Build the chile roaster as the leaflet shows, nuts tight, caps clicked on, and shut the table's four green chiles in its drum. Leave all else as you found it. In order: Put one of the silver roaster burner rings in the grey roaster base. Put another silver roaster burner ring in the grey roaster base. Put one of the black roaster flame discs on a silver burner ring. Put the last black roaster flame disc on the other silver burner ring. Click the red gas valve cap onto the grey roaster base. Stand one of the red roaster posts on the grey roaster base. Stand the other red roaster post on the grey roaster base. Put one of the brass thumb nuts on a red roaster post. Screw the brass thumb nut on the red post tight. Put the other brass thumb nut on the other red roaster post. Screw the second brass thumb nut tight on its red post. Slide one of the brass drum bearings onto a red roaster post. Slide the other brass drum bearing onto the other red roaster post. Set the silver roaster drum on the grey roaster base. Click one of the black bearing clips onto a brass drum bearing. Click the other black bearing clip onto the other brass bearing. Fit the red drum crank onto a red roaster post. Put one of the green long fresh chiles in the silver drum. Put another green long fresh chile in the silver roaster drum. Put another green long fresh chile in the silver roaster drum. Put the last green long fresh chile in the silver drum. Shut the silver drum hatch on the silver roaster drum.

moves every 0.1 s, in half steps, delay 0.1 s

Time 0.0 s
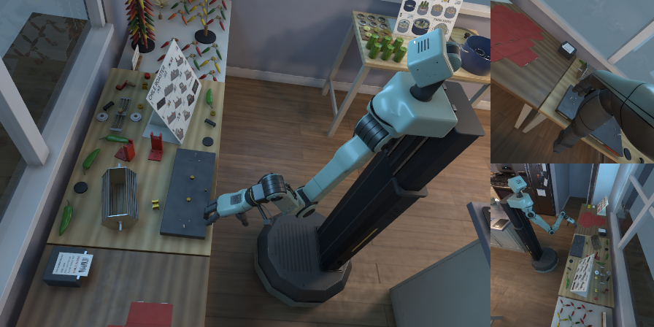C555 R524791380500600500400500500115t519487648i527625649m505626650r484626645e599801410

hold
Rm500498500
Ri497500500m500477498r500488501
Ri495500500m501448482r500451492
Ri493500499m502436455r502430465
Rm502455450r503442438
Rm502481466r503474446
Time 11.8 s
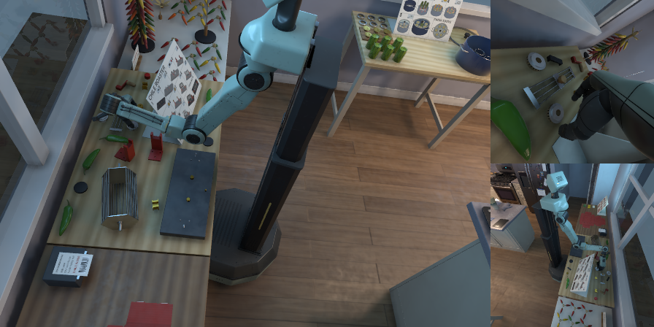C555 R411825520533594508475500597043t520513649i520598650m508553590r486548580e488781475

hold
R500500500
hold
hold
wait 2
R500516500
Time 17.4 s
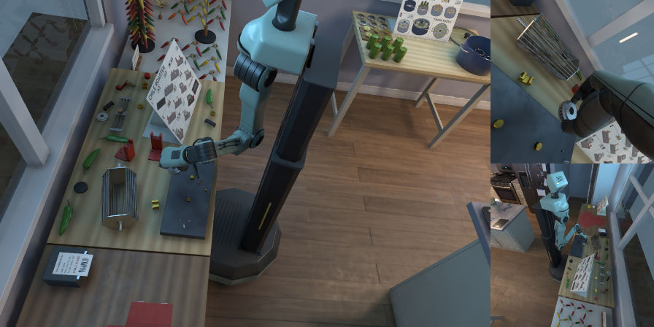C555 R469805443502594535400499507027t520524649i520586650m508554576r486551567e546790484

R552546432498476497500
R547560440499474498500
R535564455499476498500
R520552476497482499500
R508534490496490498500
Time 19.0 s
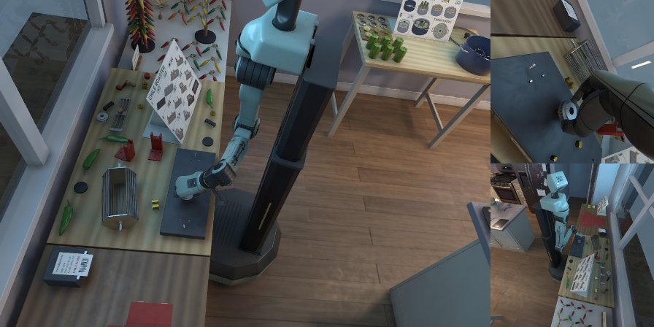C555 R484823423492594533402499480027t520524649i520586650m508554576r486551567e542789494

R508504490
R503508498
R500508500
R500508500
R500510500
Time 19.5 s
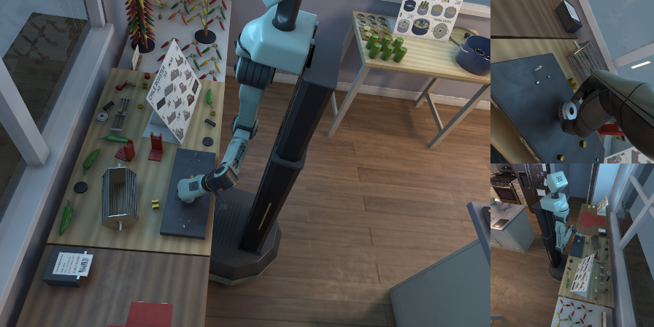C555 R486824421492594534402499480027t520524649i520586650m508554576r486551567e541789493

R500514500
R500514500
R500512500
R500508500
hold
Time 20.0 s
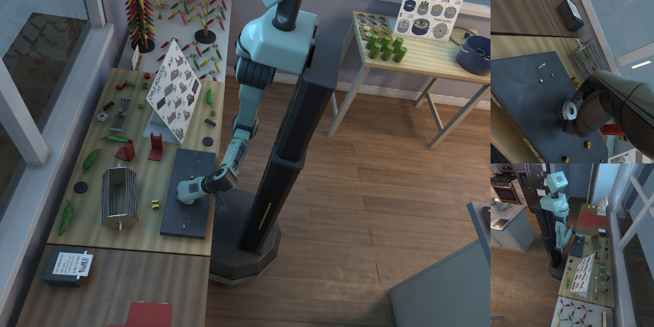C555 R486828421492594533402499480027t519524649i520586650m508554576r486551567e541789494

hold
R500502500t501513498i502487498
R500500500t501500500i501500500
Rt500499500i500501500
hold
Rt500499500i499500500
R500500500i500501500
Rt500495500i500505500m500500501r500500501
Rt500491500i500509500m500499506r500498506
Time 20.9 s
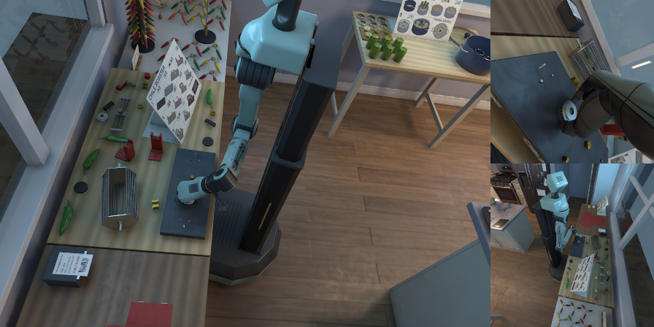C555 R486828421492594533402499480031t519522649i519589650m508554576r486551567e541789494

Rt500490500m500498509r500499506
Rt500496500m500499509r500499507
R500496500t500501500i500500499m500500506r500499506
R500476500498502501500t500501500i500501500m500501504r500499505
R497452502497506499500r500499503
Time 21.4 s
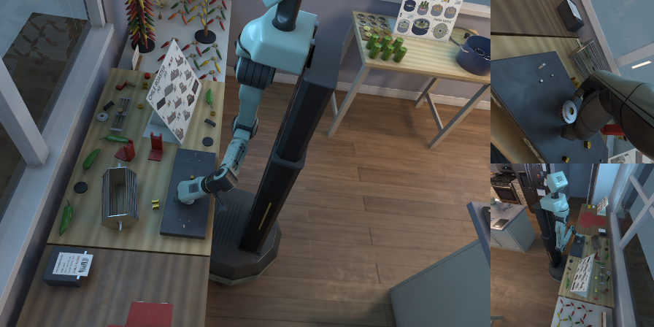C555 R486827421492594533402499480042t519513649i519597650m508552587r487549576e541789494

R478432514490520499500r500500502
R457424529485534498500
R441436541485538498500
R432456547488536500500
R430466550490534504500
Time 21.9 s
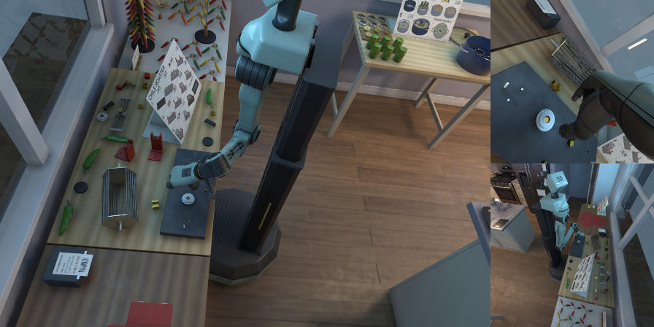C555 R478811426500597524400500501043t519514649i519598650m508553589r487549580e543790487

R428474551493534504500
R425480554494534506500
R422484556494534506500m500500501
R416486562494536506500
R412488566495540508500
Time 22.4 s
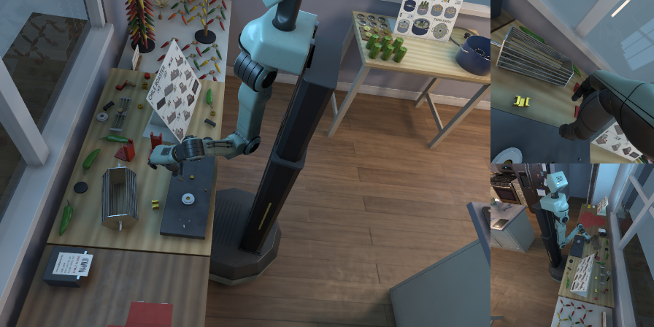C555 R458804440504599514406499533043t519514649i519598650m508553589r486549580e541792475

R407492574494546509500
R401494580494550509500
R399498584495552510500
R398500587494554513500
R401500587494552513500
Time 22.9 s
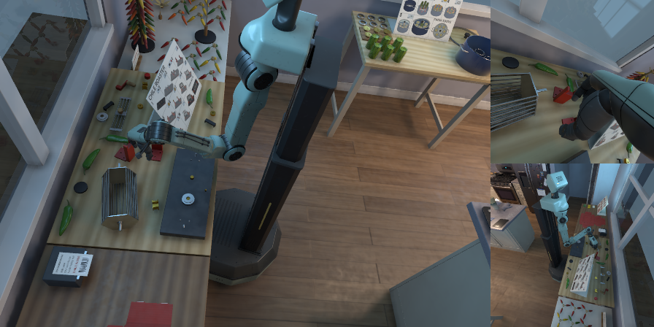C555 R432802461503600505429499570043t519514649i519598650m508553590r487549580e523791465

R404500588495552515500
R406502591496552517500
R407506593497552518500
R414510596497552518500
R420516599499550517500
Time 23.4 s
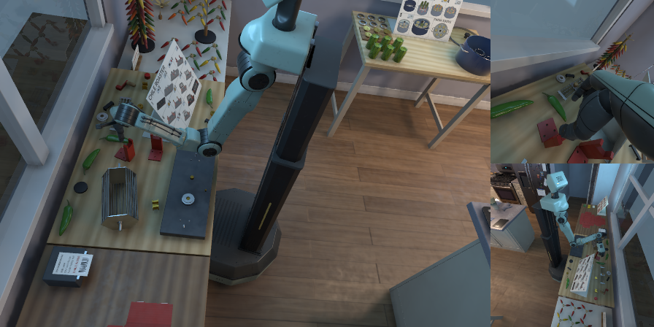C555 R406803485491600499471498596043t519514649i519598650m508553590r486549580e500786465

R428526604500550519500
R438534604502550518500
R449544595502546515500
R456550584502544515500
R463556570502540515500
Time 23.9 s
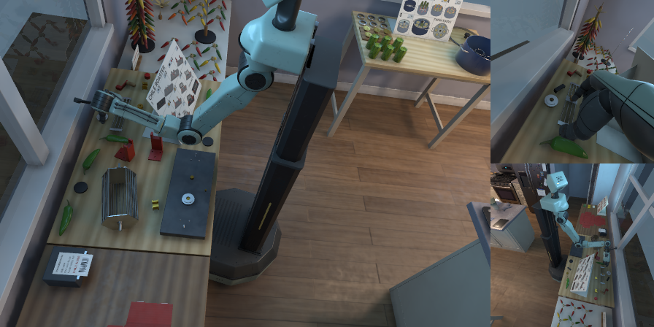C555 R388809510479598505513498599043t519514649i519598650m508553590r487549580e482777473

R470558554503536512500
R475558539505532511500
R483548525504524510500
R490536511501514506500
R495518503500508504500
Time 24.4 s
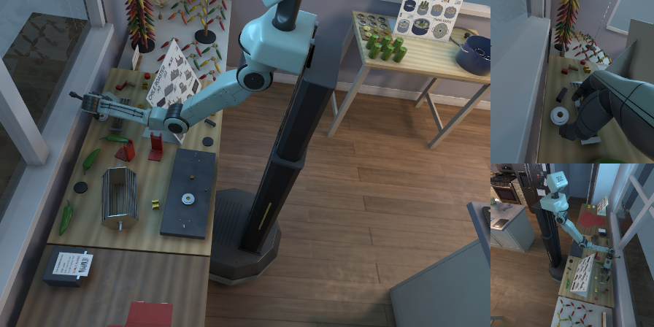C555 R379825527471594516547500588043t519514649i519598650m508553590r487549580e470769477

R498506501
R500500500500500500500
hold
hold
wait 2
R495514503
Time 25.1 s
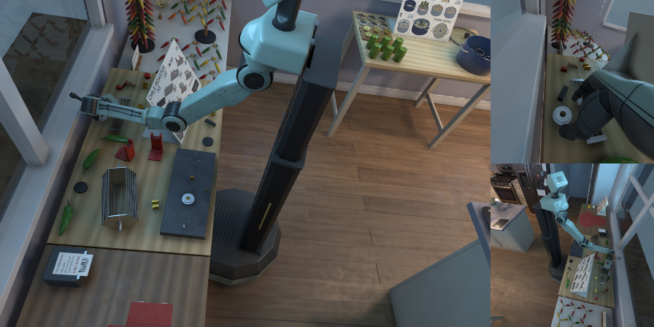C555 R378828527470594517550500586043t519514649i519598650m508553590r487549580e468767478

R492526505
R490532506
R490530506
R490524504
R494520501
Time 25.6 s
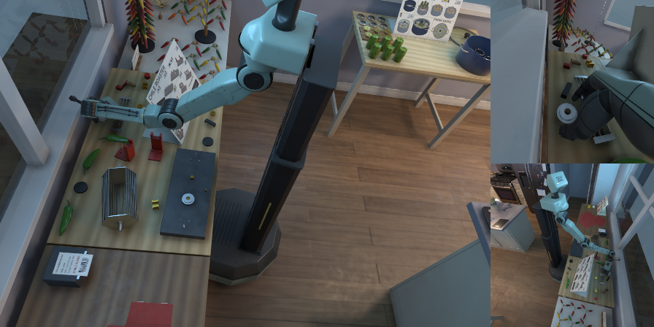C555 R376834529470594517550500586043t519514649i519598650m508553590r487549580e464764479

R497512502
hold
Rt501500500
hold
Rt501502500i500499500
Rt500505500i500495500
hold
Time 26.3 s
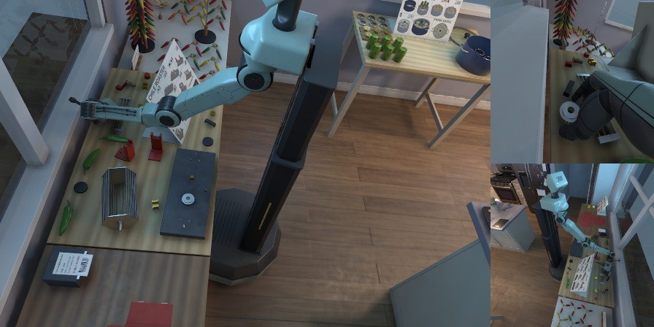C555 R375836529470594517550500586043t519514649i519598650m508553590r487549580e462762479

Rt500505500
Rt500505500i500495500
Ri500494500
R500506500499500498500t500504500
Rt500504500i500494500
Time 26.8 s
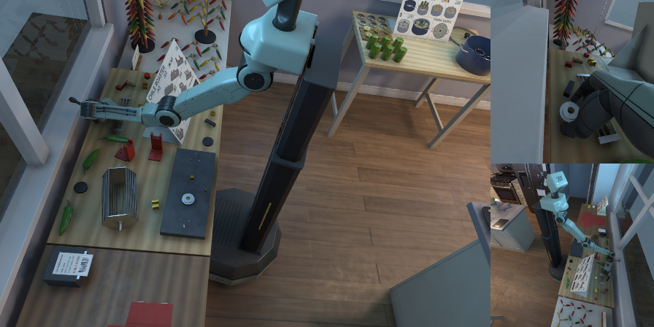C555 R375836529470594517550500586035t520519649i519594650m508553590r487549580e462762479

R502506499i500493500
R502506499t499504500
R502506499500500500500t499504500i500493500
Rt500504500i501492500
Rt500504499i501492498m500500499
Rt501514497i502483496m500500497r500500497
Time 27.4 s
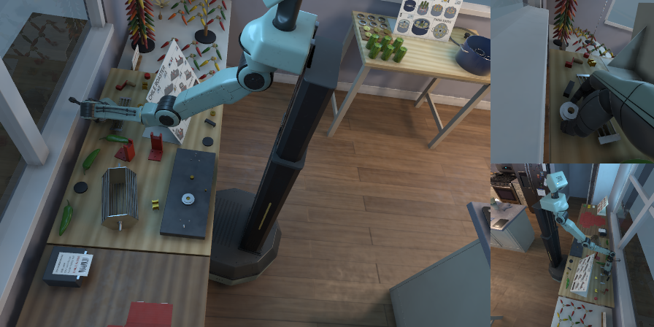C555 R375836529470594517550500586029t520523649i519588651m508553590r487549580e462761479

Rt501524494i503476493m500499496r500500496
Rt501527494i503475493m500500496
R502502499i504475493m500500496r500500497
R502486499m500500496r500500497
R501468497500498500500m500500496r500500497
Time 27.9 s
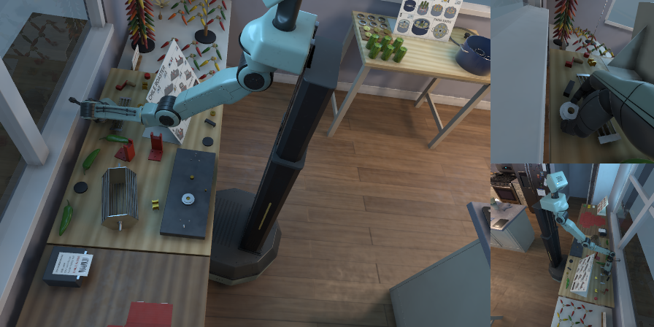C555 R375836529470594517550500586026t520524648i520585650m508553585r487549575e462762479

R504456488500492500500m500500496r500501497
R510456478499484498500m500500496r500501497
R515458467499480498500
R522460456500478500500m500501497r500501497
R527462448500476500500
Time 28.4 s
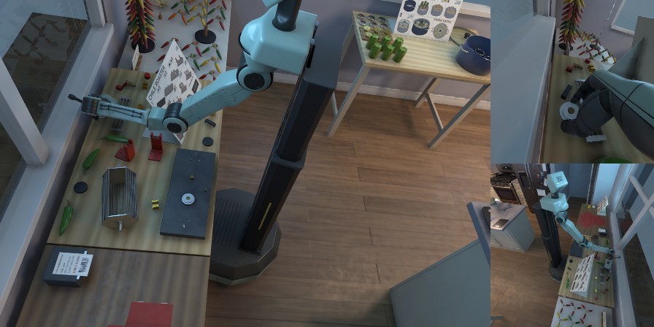C555 R377826524469594513541501591026t520524649i520585650m508552578r487550571e471770477

R530460442500474500500
R533454435498470501500t502526494m500501499r500501498
R535448431497468499500
R539444426499464498500
R542442420497462499500
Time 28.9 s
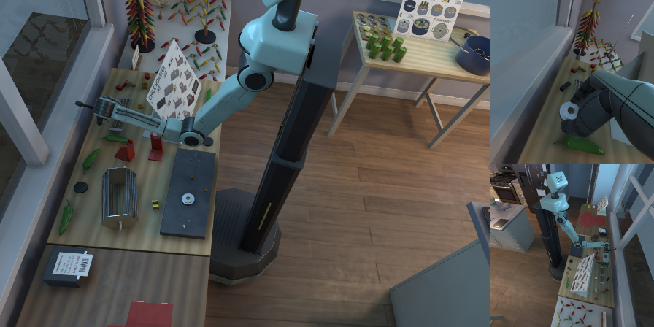C555 R385813507467594504516502599027t520524649i520585650m508554576r486551567e487780471

R541446425497466499500
R535452436497470499500
R525466454497476499500
R517478471499484498500
R507488484500492500500
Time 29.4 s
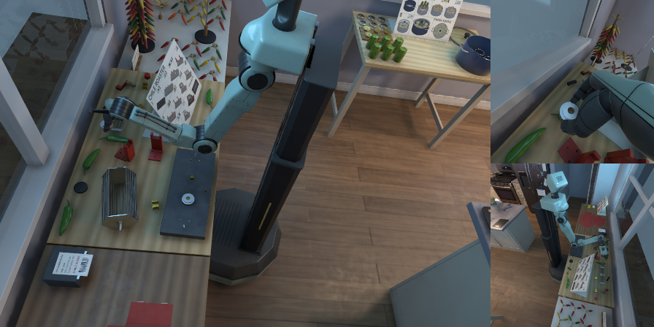C555 R395800489467594493486503599027t520524649i520585650m508554576r486551567e499786467

hold
R502500499
hold
hold
B495500501
B485500502
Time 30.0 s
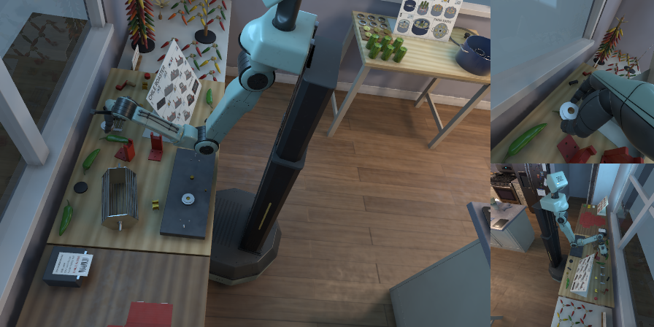C555 R396798487468594492482503598027t520524649i520585650m508554576r486551567e500786467

B474500502
R506494499 B464500503
B456500504
B450500505
B446500506
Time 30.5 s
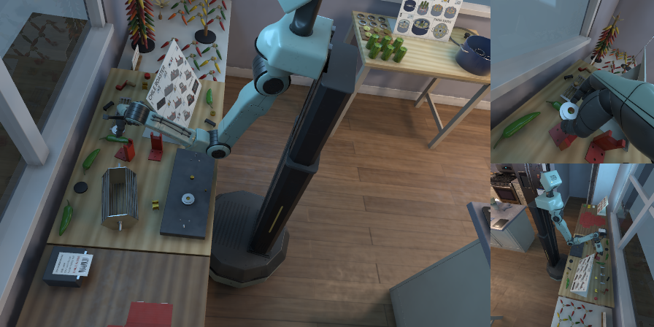C555 R411798481468594491482503598027t520524649i520585650m508554576r486551567e515786462

B443500506
B442500506
B444500506
B448500506
B454500505
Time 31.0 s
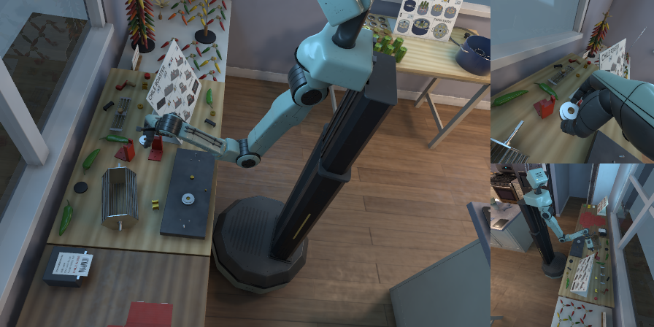C555 R441798471468594491480503598027t520524649i520585650m508554576r486551567e545786454

B461500504
B470500503
B480500503
B491500501
R496502500499500498500
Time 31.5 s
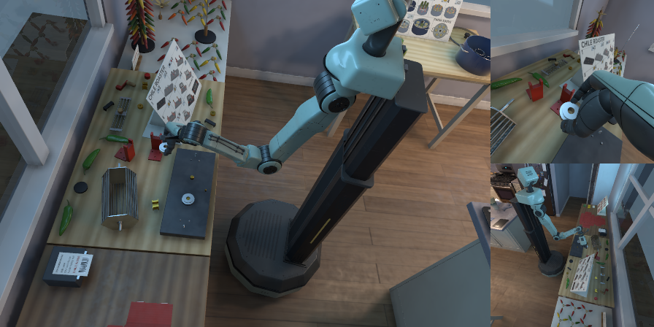C555 R460798464468594490478502598027t520524649i520585650m508554576r486551567e563786449

hold
hold
R503498501
hold
hold
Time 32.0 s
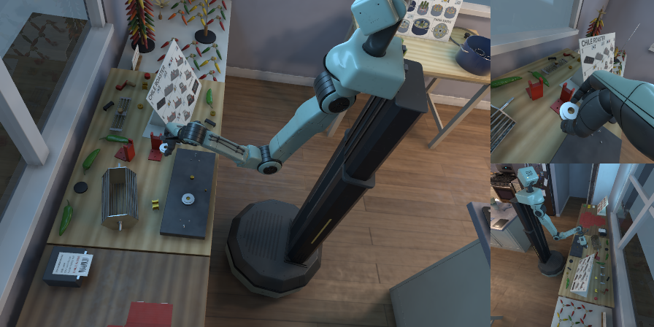C555 R460798464468594490478503598027t520524649i520585650m508554576r486551567e564786449

hold
R518512495500496500500
R540524489501492502500
R562536484501488502500
R578546479501486502500
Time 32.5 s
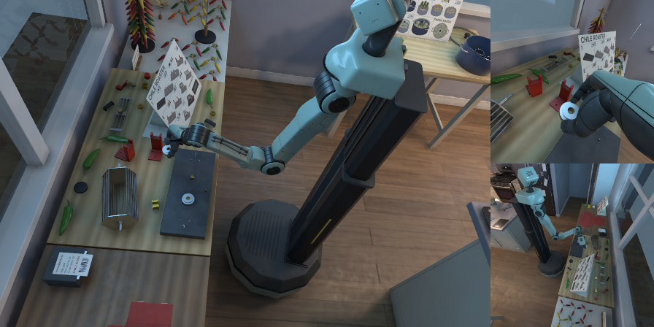C555 R463801463468594489475503597027t520524649i520585650m508554576r486551567e569788449

R589556475503482501500
R591558474503482501500
R586554477501482502500
R574548481499484503500
R546540488500490500500
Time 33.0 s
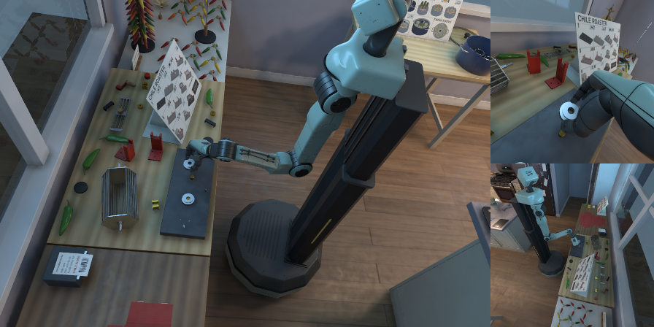C555 R487815456469594486460500592027t520524649i520585650m508554576r486551567e600792453

R518534495500494500500
R503522498
R500508500
R500500500
hold
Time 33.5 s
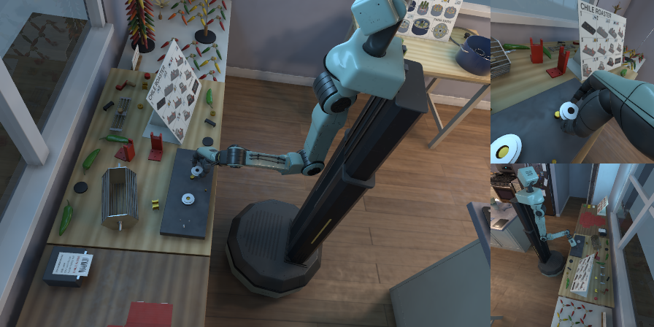C555 R493823454469594485455500589027t520524649i520585650m508554576r486551567e610791455

hold
hold
hold
R491500491499500498500
R480500481498500497500
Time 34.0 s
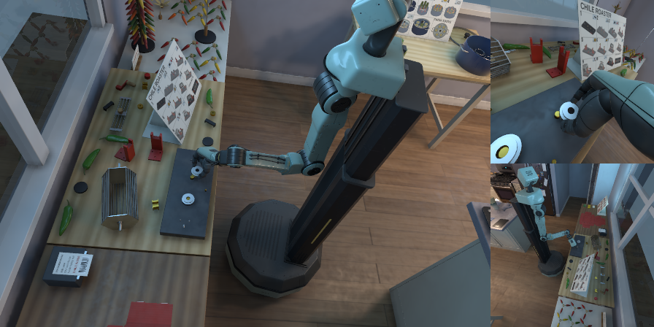C555 R493823454469594485455500589027t520524649i520585650m508554576r486551567e610791455

R474500478
R477502479500500496500
R486504487
R496506497
R503508501
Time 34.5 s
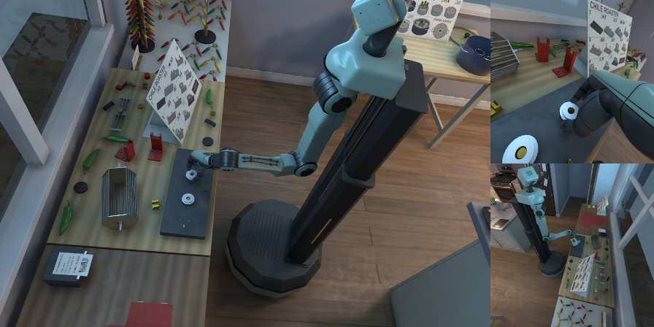C555 R488824450472595484455502590027t520524649i520585650m508554576r486551567e602792453

R503508501
R500510500
R500514500
R500514500
R500512500
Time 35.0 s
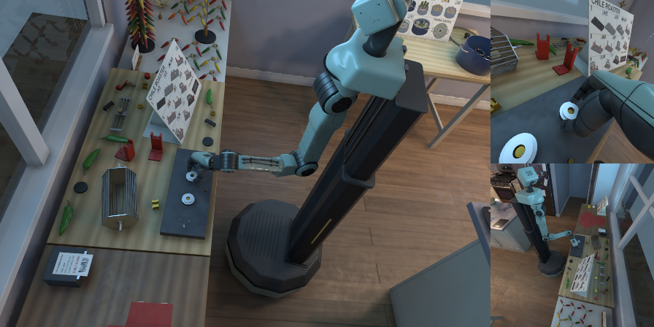C555 R488827450472595484455502589027t520524649i520585650m508554576r486551567e603792454

hold
Rt503527494i503476494
R500504500
hold
Rt501520496i502482496
